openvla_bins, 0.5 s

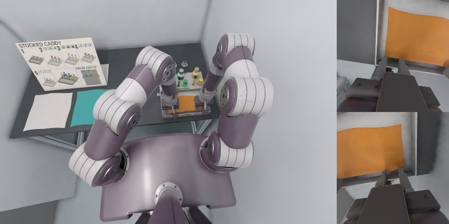R 194 -23 894, 0 41 91, 100 -9 4, 33. L 10 -6 887, 0 41 91, 100 -9 4, 33. Base. Head -6 66. Camera 856, 0 -41 -91

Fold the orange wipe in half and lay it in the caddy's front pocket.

126 133 145 128 128 128 90 130 133 144 128 128 128 90 128 128 128 128 128
